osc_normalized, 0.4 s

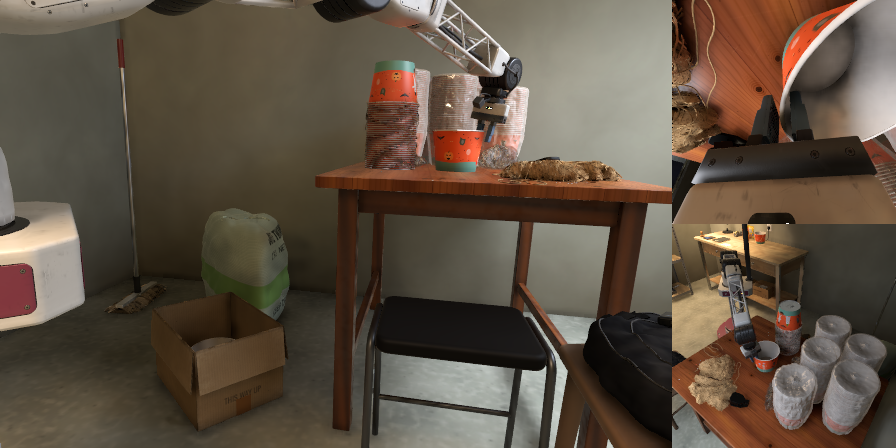R 1259 222 825, -7 15 -99, -43 89 17, 17. Camera 158 -619 802, 55 81 -19, 83 -55 2

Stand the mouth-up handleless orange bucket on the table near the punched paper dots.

[0.000, 0.000, 0.000, 0.000, 0.000, 0.000, 0.76]
